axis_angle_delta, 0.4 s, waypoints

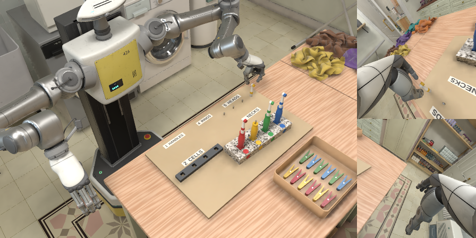R 553 -453 249, 0 0 -100, 98 -17 0, 104, tips 9 -10 133, 25 112 135, 7 113 135, -11 113 131. L 534 417 105, 0 0 -100, -50 -87 0, 18, tips 15 -26 134, 16 -74 135, 7 -47 80, -11 -44 71. Base. Camera 1128 -572 1076, -51 45 -73, 70 71 -6

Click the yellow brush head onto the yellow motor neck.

right position: 0.0 0.0 0.0; rotation: 0.94 0.35 0.00 0.1
left position: 0.0 0.0 -4.3; gripper: 1.8; thumb: 0.0 0.0 0.0; index: 0.0 0.0 0.0; middle: 0.0 0.0 0.0; ring: 0.0 0.0 0.0
base: 0.0 0.0 0.0
